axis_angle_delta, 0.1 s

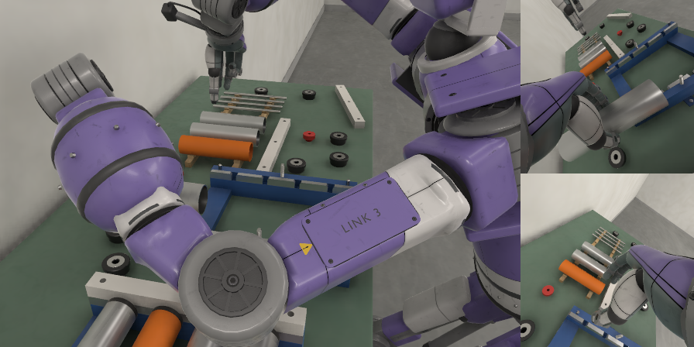R 487 -133 1049, 10 -2 -99, 7 -100 3, 59, tips 15 10 124, 24 83 125, 6 84 125, -10 40 66. L 525 132 975, 0 0 -100, 0 100 0, 42, tips 14 -18 124, 20 -74 125, 4 -75 125, -13 -75 122. Base. Camera 236 656 1345, 18 -84 -51, -98 -21 1

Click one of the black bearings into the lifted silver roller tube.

right position: 0.5 0.6 -0.4; rotation: 0.09 -0.05 -0.99 14.6; gripper: 5.9; thumb: 0.0 0.0 0.0; index: 0.0 0.0 0.0; middle: 0.0 0.0 0.0; ring: 0.0 0.0 0.1
left position: -0.1 0.1 0.0; rotation: 0.70 0.70 -0.12 0.2; gripper: 2.7; thumb: 0.1 -2.3 -0.5; index: 0.0 1.2 -0.2; middle: 0.0 0.8 -0.2; ring: 0.0 0.3 -0.1
base: 0.0 0.0 0.0
